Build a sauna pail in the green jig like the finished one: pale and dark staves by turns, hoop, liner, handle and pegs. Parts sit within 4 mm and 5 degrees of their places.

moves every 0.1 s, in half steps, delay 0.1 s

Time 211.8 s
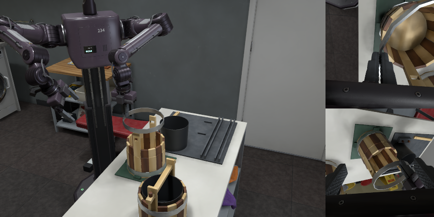C527 R405642532543582537498461592110e328564569 L453669566501600504592501462003e497571616

L501498504499500496500
hold
L501500504
L504508507
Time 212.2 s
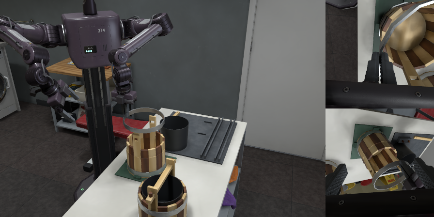C527 R405642532543582537498460592110e328564569 L453670566502600504592500462003e497571616

L507516508
L506516506
L504510505
L503504508
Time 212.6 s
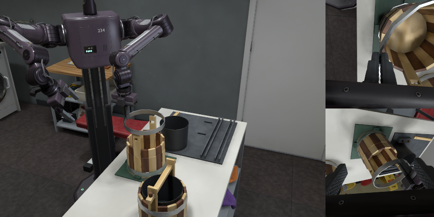C527 R405642532543582537498460592110e328564569 L454673567501600504592500462003e497573616

L503504508
L502508506
L501516504497500499500
L501524502494500502500
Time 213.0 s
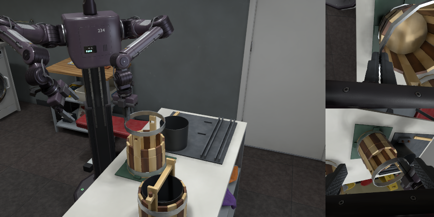C527 R405642532543582537498460592110e328564569 L454675567502600503592500462003e498575616

L503534501494500502500
L503546503
L503552503e490528489
L501548502498500501500e491526490
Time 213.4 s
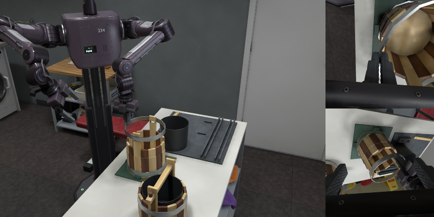C527 R405642532543582537498461592110e328564569 L455683567500600501592501462003e499579616

L503538501e491524492
L503528503e494520494
L501518504e494512494
Re511502494 L499514504e492510494
